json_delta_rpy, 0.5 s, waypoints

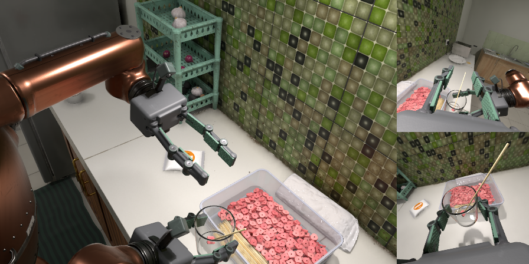R 653 64 163, 50 70 -51, 81 -58 0, 74. L 641 93 334, 78 -59 -20, -60 -80 2, 55. Camera 694 -318 762, -14 74 -65, 98 19 0

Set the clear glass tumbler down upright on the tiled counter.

{"right": {"position": {"x": -4.9, "y": 97.6, "z": -2.8}, "grip": 0.44}, "left": {"position": {"x": -33.6, "y": 92.5, "z": 59.0}, "rotation": {"roll": 7.0, "pitch": 9.3, "yaw": 8.9}, "grip": 0.59}}
